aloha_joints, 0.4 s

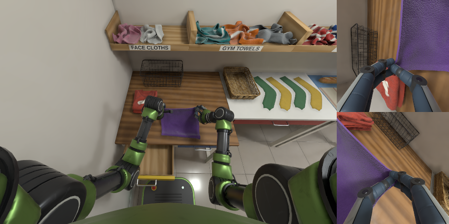R joints 10 -1 109 37 -94 15, 587 -196 916, 81 21 -54, 54 -61 57, 0, tips 0 -3 144, 12 1 146, -12 5 147. L joints -20 9 103 4 -104 14, 598 37 917, 72 -16 -67, -68 1 -73, 0, tips 0 1 144, 12 -5 148, -12 -3 145. Torso joints 647. Base. Head 0 57. Camera 103 -1 1639, 54 0 -84, 0 -100 0
[-0.351, 0.164, 1.797, 0.074, -1.811, 0.251, 0.00, 0.000, 0.001, 0.144, 0.012, -0.005, 0.148, -0.012, -0.003, 0.145, 0.177, -0.023, 1.894, 0.638, -1.637, 0.254, 0.00, 0.000, -0.003, 0.144, 0.012, 0.001, 0.146, -0.012, 0.005, 0.147, 0.647, 0.000, 0.000, 0.000, 0.000, 0.999]

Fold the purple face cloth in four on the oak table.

[-0.309, 0.306, 1.559, 0.103, -1.791, 0.217, 0.00, 0.000, -0.009, 0.138, 0.012, 0.009, 0.141, -0.012, 0.004, 0.142, 0.170, 0.124, 1.682, 0.613, -1.661, 0.161, 0.00, 0.000, 0.025, 0.125, 0.012, -0.021, 0.133, -0.012, -0.019, 0.133, 0.647, 0.000, 0.000, 0.000, 0.000, 0.998]
